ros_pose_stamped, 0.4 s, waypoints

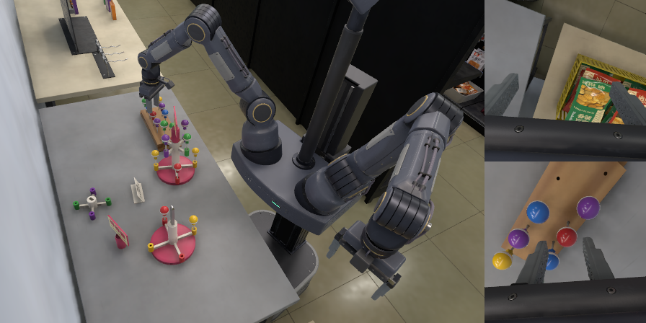R 251 -592 130, 0 0 -100, 90 44 0, 41. L 380 402 394, 0 0 -100, 0 100 0, 110. Base. Camera 857 428 1068, -54 -44 -72, -73 67 13
right_pose: {position: {x: 0.2510, y: -0.5921, z: 0.1302}, orientation: {x: 0.530, y: 0.848, z: -0.002, w: 0.001}}
right_gripper: {position: 0.0414}
left_pose: {position: {x: 0.3799, y: 0.4018, z: 0.3941}, orientation: {x: 0.000, y: -1.000, z: -0.001, w: 0.001}}
left_gripper: {position: 0.1100}
base: {forward: 0.0000, left: 0.0000, turn_left: 0.000}

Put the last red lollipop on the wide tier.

right_pose: {position: {x: 0.2531, y: -0.5925, z: 0.0909}, orientation: {x: 0.533, y: 0.846, z: 0.002, w: -0.003}}
left_pose: {position: {x: 0.3800, y: 0.4017, z: 0.3941}, orientation: {x: 0.000, y: -1.000, z: 0.000, w: 0.001}}
base: {forward: -0.0001, left: 0.0001, turn_left: 0.000}
